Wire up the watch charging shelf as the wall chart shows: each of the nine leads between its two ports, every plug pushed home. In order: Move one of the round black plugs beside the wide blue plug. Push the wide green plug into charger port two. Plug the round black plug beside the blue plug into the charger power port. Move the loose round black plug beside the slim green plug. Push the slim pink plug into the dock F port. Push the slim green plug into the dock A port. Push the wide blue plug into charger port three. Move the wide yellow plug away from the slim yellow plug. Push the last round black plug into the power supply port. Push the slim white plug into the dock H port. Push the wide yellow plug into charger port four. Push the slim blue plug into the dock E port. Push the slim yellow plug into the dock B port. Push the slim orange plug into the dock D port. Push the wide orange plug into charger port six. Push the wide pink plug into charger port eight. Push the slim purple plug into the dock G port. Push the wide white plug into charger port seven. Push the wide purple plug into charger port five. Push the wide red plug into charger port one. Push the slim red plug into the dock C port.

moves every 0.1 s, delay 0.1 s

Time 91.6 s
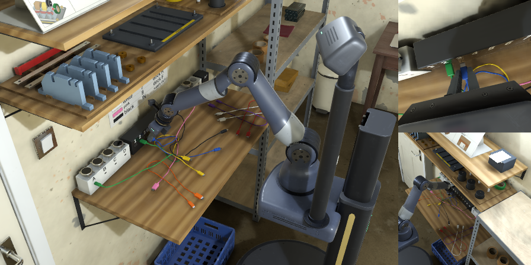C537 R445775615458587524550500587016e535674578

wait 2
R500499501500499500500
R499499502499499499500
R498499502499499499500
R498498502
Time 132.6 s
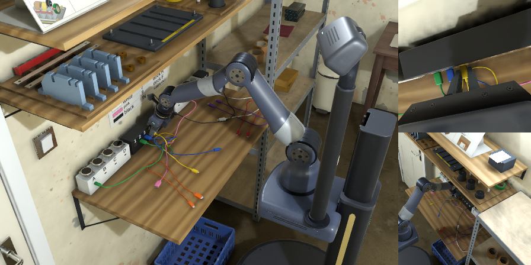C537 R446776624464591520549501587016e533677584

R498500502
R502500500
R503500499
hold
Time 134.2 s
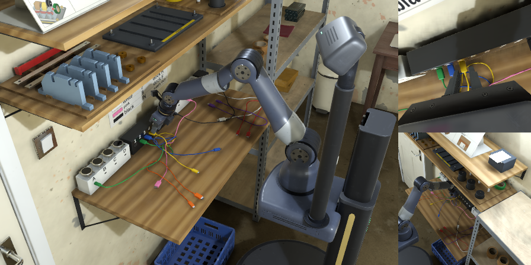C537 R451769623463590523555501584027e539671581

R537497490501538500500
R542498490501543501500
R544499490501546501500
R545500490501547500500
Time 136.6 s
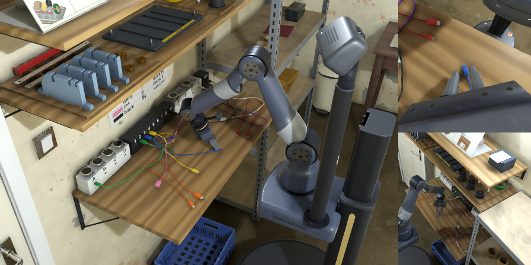C537 R514780606545588513529500404029e543667577

R501509500
R501504500
R501502500500500500471
hold
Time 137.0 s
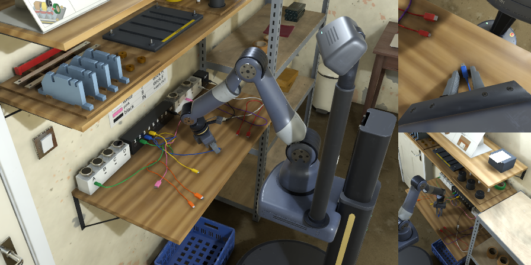C537 R514784606545588514530500405029e541669578

hold
hold
hold
hold
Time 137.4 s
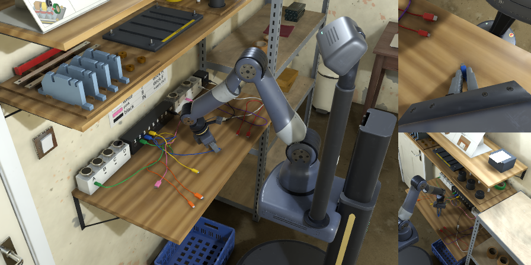C537 R514784605545588514530499405012e541669577

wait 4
R502496502
R503489502
R505476503500497501500
R506466507500493500500
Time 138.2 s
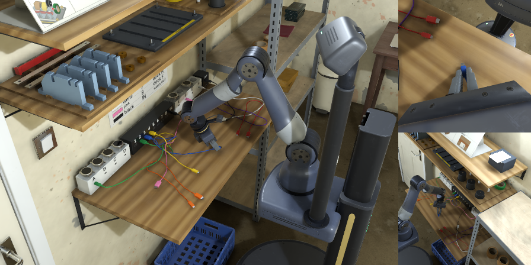C537 R515781606545588514531500405012e542668577

R505468516500485500500
R502477526500476500500
R498487536500466500500
R493495542500459500500
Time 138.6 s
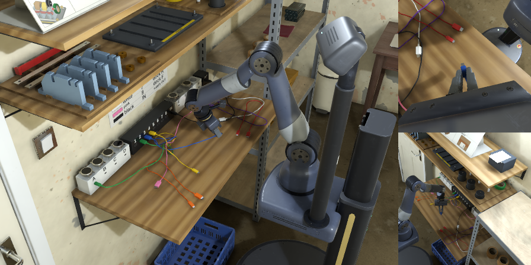C537 R516769615538589526556500417012e552662575

R489499545500455500500
R486500546500454501500
R482500545500454501500
R479499544500455501500
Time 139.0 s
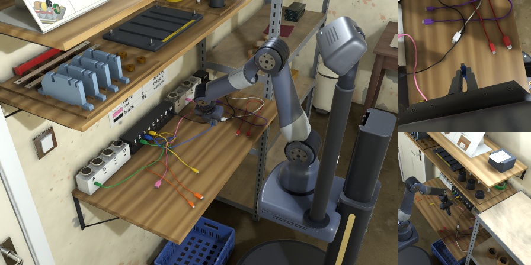C537 R510769634514589543595499470012e557660577

R477500541500457500500
R476500539500459500500
R476500536500463501500
R476499533500467501500
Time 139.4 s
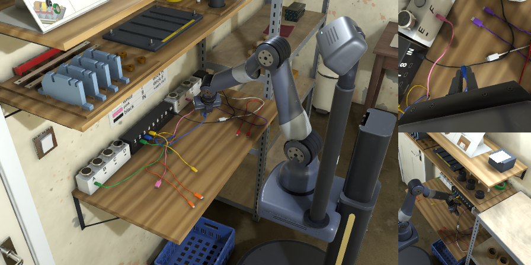C537 R501769651487589543595499531012e559661584

R476499531500468501500
R476500530500468501500
R475502531500467500500
R476507527500472500500
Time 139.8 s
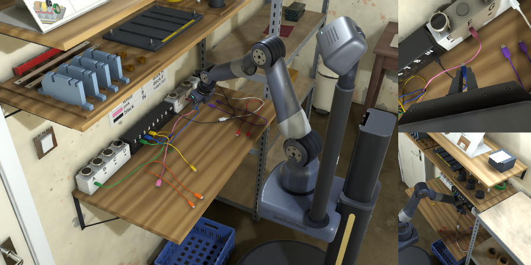C537 R490769665468589531570500572012e557666594

R480513520500481501500
R485515513500490501500
R489513508
R492507504
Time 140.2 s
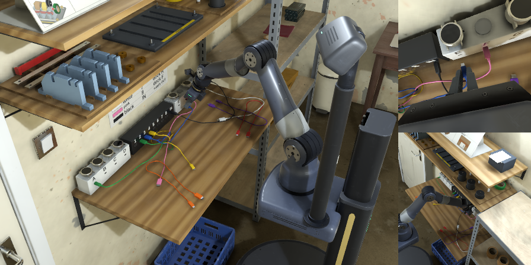C537 R482774673461589522550500586012e551674605

R495502502
R497500501
R498500501
hold
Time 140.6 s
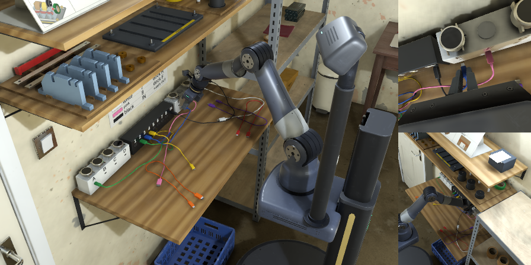C537 R480776674461589522550500586012e549677607

hold
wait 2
R500498501501499501500
R499497502
R498497502501500501500
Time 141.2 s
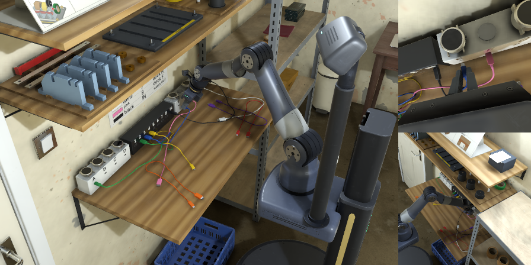C537 R479776675460589523550500587012e549677607

R498498501
R497499502
R495500503
R494499504
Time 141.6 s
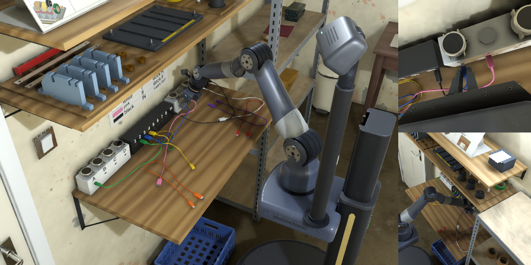C537 R478775675460589523550500587012e548678607

R493499504
R491500505
R490500506
hold
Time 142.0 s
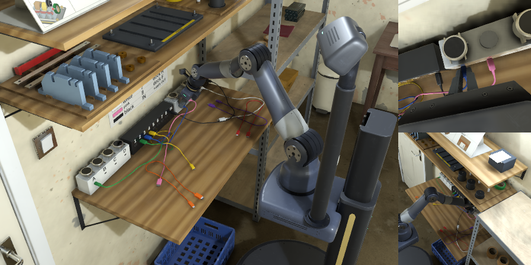C537 R476775676461589522550500587012e547679608

hold
R498500502
R502500499
R503500499
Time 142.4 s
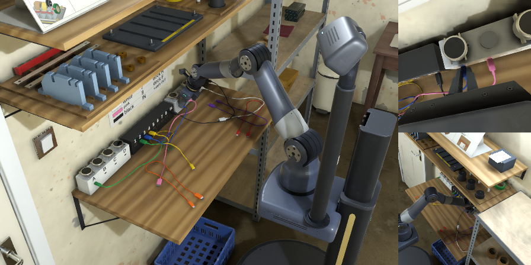C537 R476775676460589523550500587012e547679608

hold
hold
R502499499500500500510
R502499499500500500507
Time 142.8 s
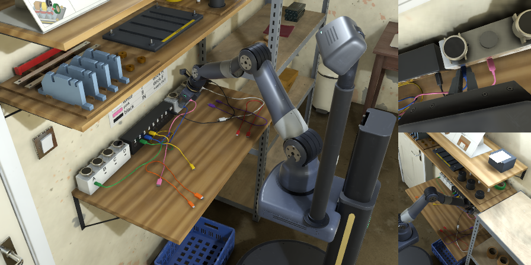C537 R476775676459588524550500587012e548679608

hold
hold
hold
R502494499
R504488498
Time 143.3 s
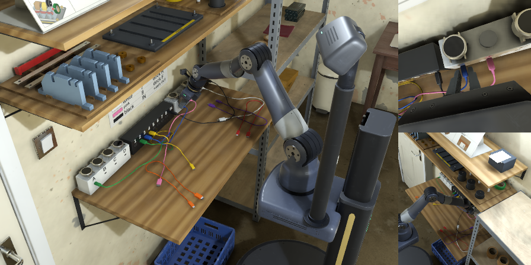C537 R477775676460588523550500587019e548678607

R506480494500498500500
R507475489500494500510
R507480479500485500500
R506488467500476500500
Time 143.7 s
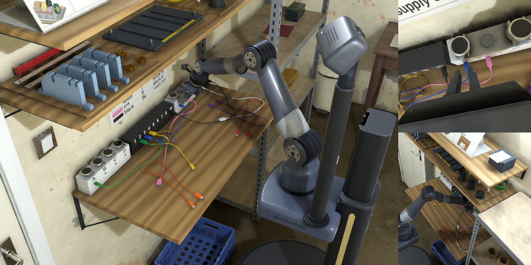C537 R479767673458588521544500590023e551674604

R506495456500466500500
R506498447500458500500
R507499443499455500500
R507499441499454500500
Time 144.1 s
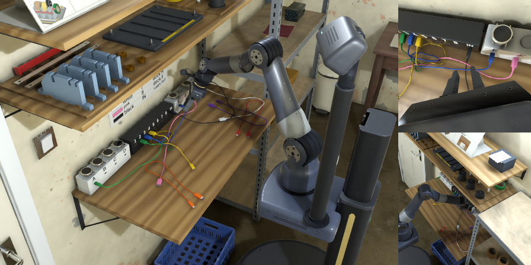C537 R481765653454589497493499600029e556669600

R507500441499454500500
R507500442500454500500
R507500442500454500500
R507500442499454499500
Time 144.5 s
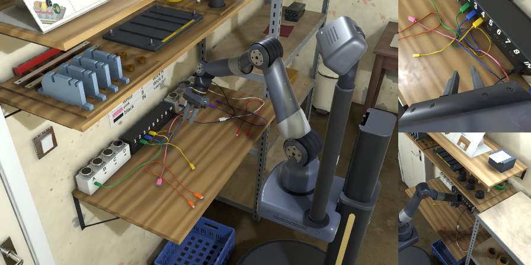C537 R484765628466589469431499573029e555667596

R508500441499453499500
R508500443500454499500
R508500442500454500500
R507500443499456500500
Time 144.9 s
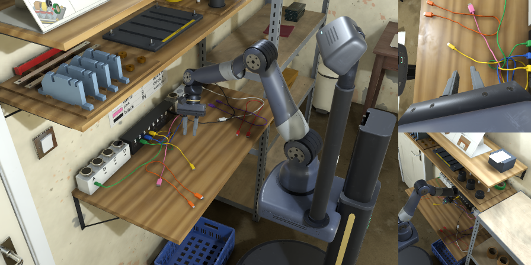C537 R486765603494589454401500512029e550667589

R506504452499462499500
R505511461500469499500
R504519475500480500500
R503525486499489500500
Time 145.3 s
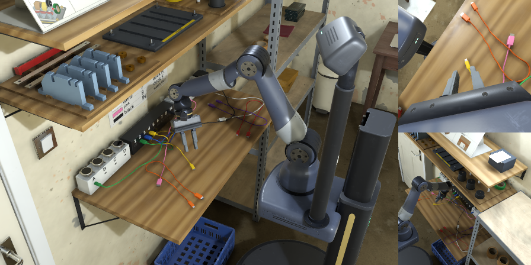C537 R488768583519588457408501460029e543668581

R501521495499495500500
R501515499
R501507500
hold
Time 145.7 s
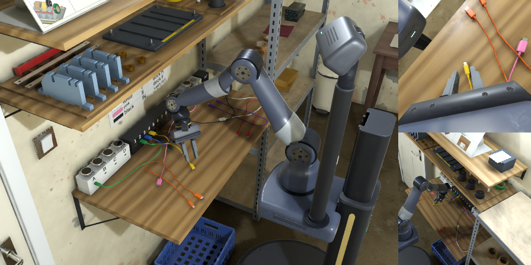C537 R489777581522588458411500454029e538672580

hold
R501499501
hold
R501502499501501500500
R500506497
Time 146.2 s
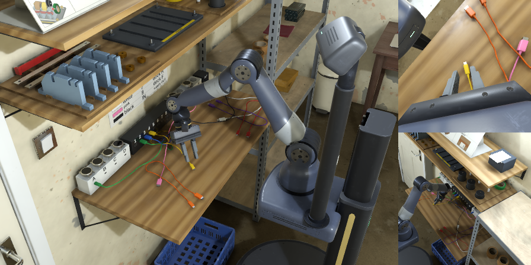C537 R489777581522588458411500454029e538672581

R500512496500501501500
R500517496500501501500
R501515498
R501510500
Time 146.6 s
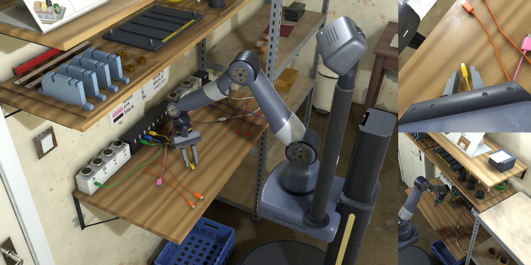C537 R488783579521589458410500456029e536674581

R501504500
R501502500
hold
R501502500500501500471
hold
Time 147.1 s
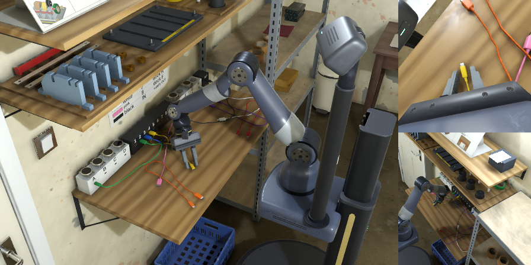C537 R488784580520589458410500456029e535674581

hold
hold
hold
hold
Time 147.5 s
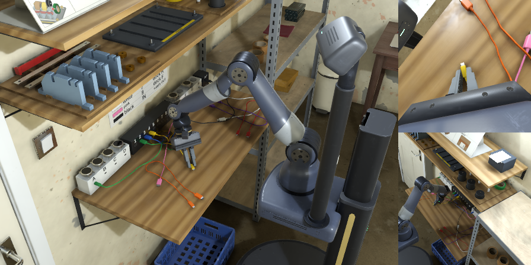C537 R488784580520589458410500456012e535674581

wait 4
R502496499
R502488498
R501474495500502500500
R498465492500506500500
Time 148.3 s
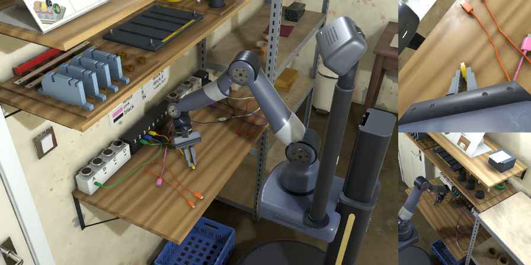C537 R488781579520589458410500457012e536673580

R491466487500515500500
R482473482500524500500
R473485478499534500500
R467494476499541501500
